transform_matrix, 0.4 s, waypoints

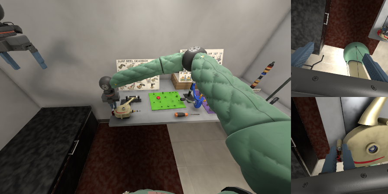R 655 196 884, 0 0 -100, 3 -100 0, 14. L 603 499 1233, 0 0 -100, 0 -100 0, 110. Base. Head -4 41. Camera 129 -1 1431, 75 -5 -66, -7 -100 0
right matrix: 1.000 0.025 0.001 0.655 0.025 -1.000 -0.002 0.196 0.001 0.002 -1.000 0.884; gripper: 0.014
left matrix: 1.000 0.000 0.000 0.603 0.000 -1.000 0.000 0.499 0.000 0.000 -1.000 1.233; gripper: 0.110
base: 0.000 0.000 0.000
head: -0.070 0.724

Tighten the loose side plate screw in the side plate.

right matrix: 0.626 0.780 -0.003 0.656 0.780 -0.626 -0.003 0.196 -0.004 -0.001 -1.000 0.883
